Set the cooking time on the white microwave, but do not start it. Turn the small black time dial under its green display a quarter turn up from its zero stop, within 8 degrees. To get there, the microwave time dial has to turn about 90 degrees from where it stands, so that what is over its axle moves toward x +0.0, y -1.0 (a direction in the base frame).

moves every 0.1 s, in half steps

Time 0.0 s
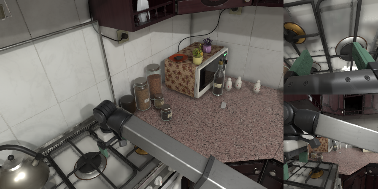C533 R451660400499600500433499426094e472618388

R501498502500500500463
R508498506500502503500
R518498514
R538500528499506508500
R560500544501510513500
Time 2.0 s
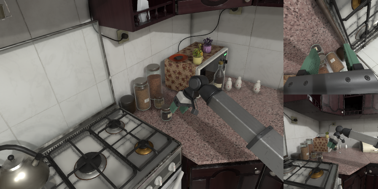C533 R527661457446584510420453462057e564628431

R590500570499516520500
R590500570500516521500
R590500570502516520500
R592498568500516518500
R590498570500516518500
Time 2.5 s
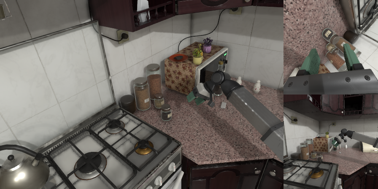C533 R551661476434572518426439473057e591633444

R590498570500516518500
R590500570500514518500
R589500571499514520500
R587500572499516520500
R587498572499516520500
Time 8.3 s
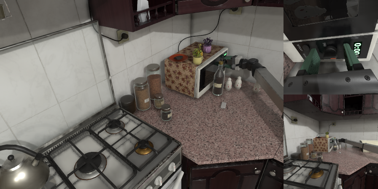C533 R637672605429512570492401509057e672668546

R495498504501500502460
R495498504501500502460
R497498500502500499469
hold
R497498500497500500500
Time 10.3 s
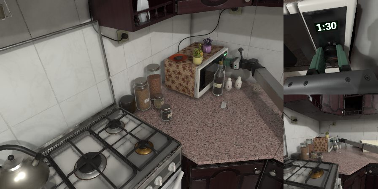C533 R637673605429512569569495572028e673668546

hold
hold
R497496503500502500529
hold
hold
hold
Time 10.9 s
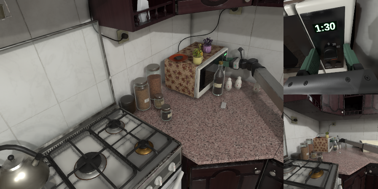C533 R637672606429512569569496572057e672668547

hold
R503496492
R511494485
R522490473
R529488464
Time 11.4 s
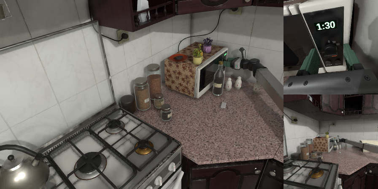C533 R639672604429512570570496571057e674668544

R534484454
R534482451
R533478450
R530478452
R522480462
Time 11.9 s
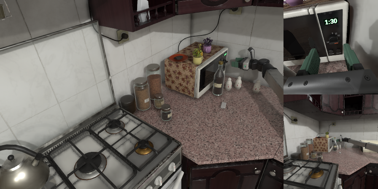C533 R649668591429512570570496571057e683664532

R513486475
R505490488
hold
hold
hold
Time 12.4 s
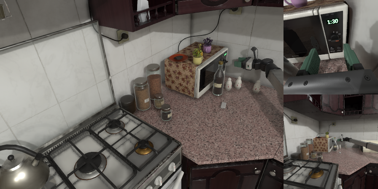C533 R651666588429512570570496571057e685662528

hold
hold
R497498500
hold
hold
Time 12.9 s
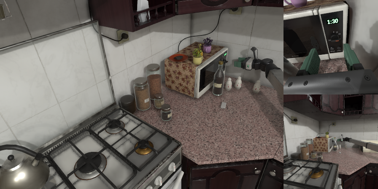C533 R651666588429512570570496572057e685663529

hold
hold
hold
hold
hold
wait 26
done
